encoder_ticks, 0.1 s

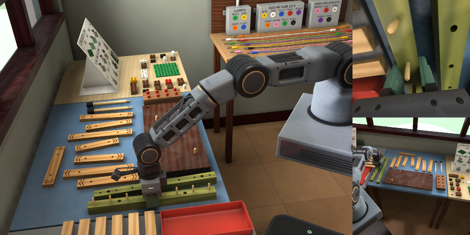R joints -47 79 47 0 54 10, 475 443 22, 0 0 -100, 60 -80 0, 28. Torso joints 573. Base. Camera -37 1102 805, 45 -73 -52, -86 -50 -5
1515,2952,2579,2050,2660,2158,28,573,0,0,2048

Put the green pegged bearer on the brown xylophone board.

1516,2934,2595,2050,2663,2146,0,573,0,0,2048
